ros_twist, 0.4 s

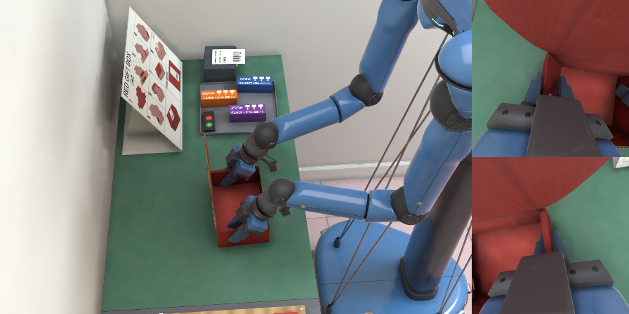R 558 -79 25, 55 3 -84, 6 -100 1, 13. L 541 124 50, 57 -3 -82, 4 -100 6, 34. Base. Camera 549 1071 1529, -1 -64 -77, -100 5 -3

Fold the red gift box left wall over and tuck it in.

right_twist: {linear: {x: 0.000, y: 0.000, z: 0.000}, angular: {x: 0.00, y: 0.00, z: 0.00}}
right_gripper: {position: 0.000}
left_twist: {linear: {x: -0.001, y: 0.024, z: -0.033}, angular: {x: 0.16, y: 0.00, z: 0.05}}
left_gripper: {position: 0.001}
cmd_vel: {linear: {x: 0.000, y: 0.000}, angular: {z: 0.002}}
